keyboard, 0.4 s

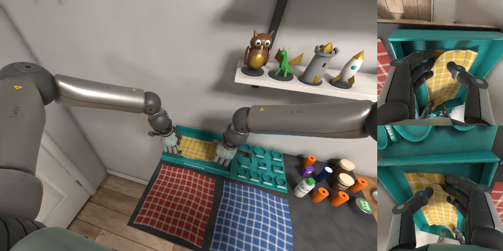R 145 609 436, -5 95 30, -33 26 -91, 23, tips 0 -22 145, 23 19 147, 0 19 147, -23 19 147. L -58 609 490, 21 95 22, 26 -27 93, 24, tips 0 22 145, 23 -20 147, 0 -20 147, -23 -20 146. Base. Camera 650, 0 69 72, 100 0 0

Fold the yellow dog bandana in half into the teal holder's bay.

R> a1 r4 s3 L> a1 r3 s2 x1
